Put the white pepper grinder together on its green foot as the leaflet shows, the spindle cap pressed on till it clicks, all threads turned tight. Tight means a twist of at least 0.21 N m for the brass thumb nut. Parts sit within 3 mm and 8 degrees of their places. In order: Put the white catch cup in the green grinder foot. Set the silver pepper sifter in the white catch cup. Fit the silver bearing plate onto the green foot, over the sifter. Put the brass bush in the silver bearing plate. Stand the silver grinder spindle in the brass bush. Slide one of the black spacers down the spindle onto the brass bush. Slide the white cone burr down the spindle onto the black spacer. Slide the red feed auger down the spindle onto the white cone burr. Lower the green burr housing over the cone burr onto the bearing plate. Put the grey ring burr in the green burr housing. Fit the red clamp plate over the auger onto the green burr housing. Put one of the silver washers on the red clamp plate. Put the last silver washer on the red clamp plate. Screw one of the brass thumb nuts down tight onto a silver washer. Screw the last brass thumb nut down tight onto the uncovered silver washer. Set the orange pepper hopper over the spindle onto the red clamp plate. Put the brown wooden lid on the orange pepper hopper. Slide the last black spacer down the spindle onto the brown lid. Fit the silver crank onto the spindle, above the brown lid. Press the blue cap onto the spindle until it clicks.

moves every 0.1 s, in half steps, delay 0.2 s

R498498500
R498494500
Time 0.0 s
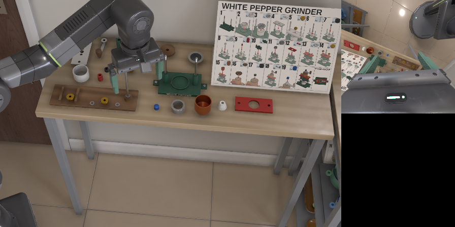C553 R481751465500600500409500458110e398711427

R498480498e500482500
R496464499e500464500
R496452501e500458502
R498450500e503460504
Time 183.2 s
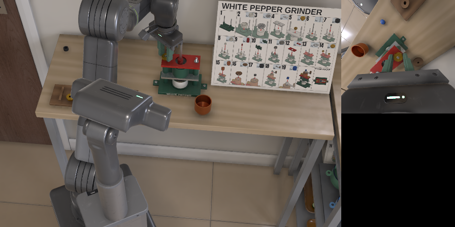C553 R498809543500600500429500570028e463700473

R500498498502522500500
hold
hold
R500498498500546500500
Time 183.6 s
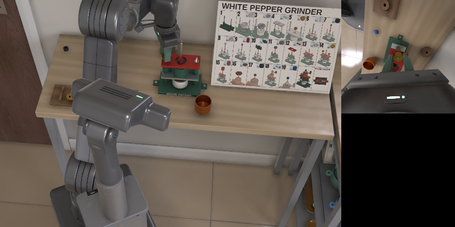C553 R498809544500600500467500595027e463700473

R500498498500590500500
R497498496500604500500
R498498498500596500500
R498498498500560500500
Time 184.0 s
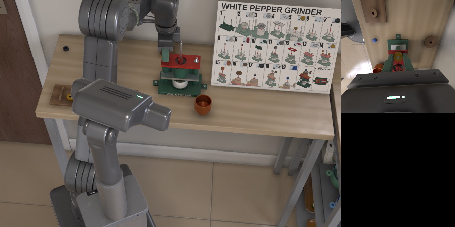C553 R498809544500600500511500599027e463700473

R499498496500522500500
hold
hold
R499498496500544500500
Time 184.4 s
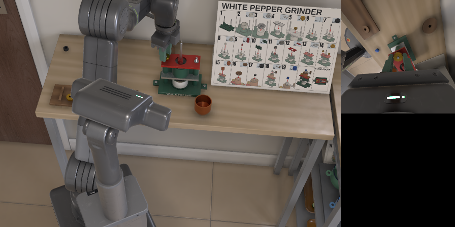C553 R498809544500600500546500589027e463700473

R499498496500590500500
R499498496500604500500
R497498496500598500500
R498498498500560500500
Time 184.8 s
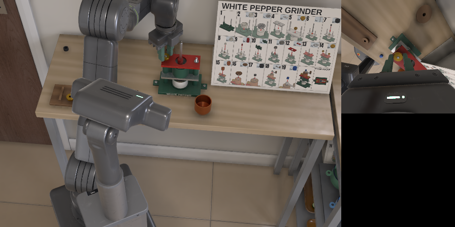C553 R498809544500600500579500562028e463700473

R498498498500522500500
hold
hold
hold
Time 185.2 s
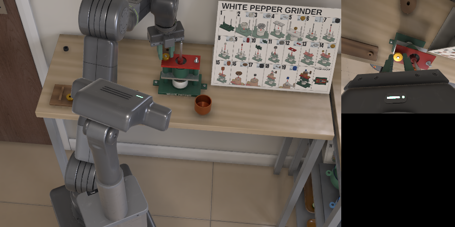C553 R498809544500600500596500529027e463700473

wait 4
R497498496500504500500
R497498496500506500500
R497500496500508500500
R497500496500508500500
hold
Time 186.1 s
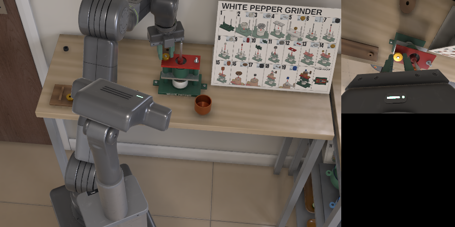C553 R498809544500600500596500528027e463700473

hold
R497498496500502500510
hold
hold
hold
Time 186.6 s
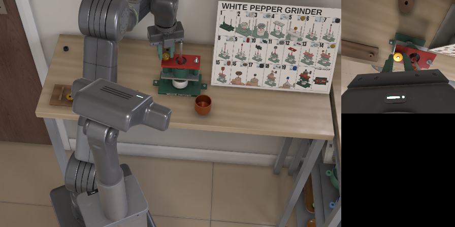C553 R498809544500600500597500525027e463700473

R500500498
hold
hold
hold
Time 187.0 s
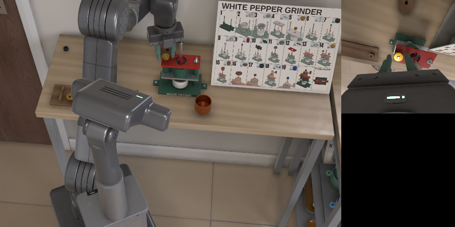C553 R498809543500600500597500524037e463700473

R500488498
R498480498500496500500
R489470496500490500500
R479466493500482500500
R460476488500474500500
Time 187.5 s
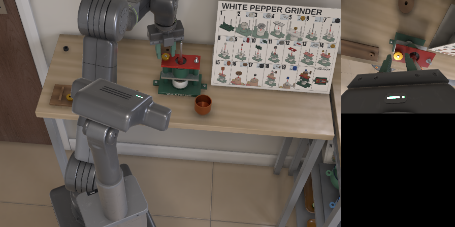C553 R498807544500600500597500525037e463700472

R441492483500468500505
R424512477500464500500
R413528473500462500500
R407536472500462500500
